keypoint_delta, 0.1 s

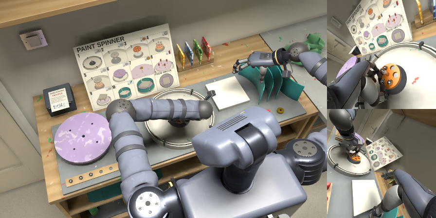R 320 1020 885, -23 97 8, -92 -25 31, 96, tips 15 -12 123, 24 105 124, 6 106 125, -10 40 66, -21 39 60. L 26 1147 755, -6 100 4, 81 8 -58, 10, tips 18 -29 107, 18 -63 108, 7 -44 66, -10 -42 58, -22 -41 53. Base. Camera 1199, -2 82 58, 100 3 0

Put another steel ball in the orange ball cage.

R500500500t500500500i500500500m500500500r500500500l500500500 L500500500506501496494500504t500504500i499494500m500500506r500501502l501502503 B500500500
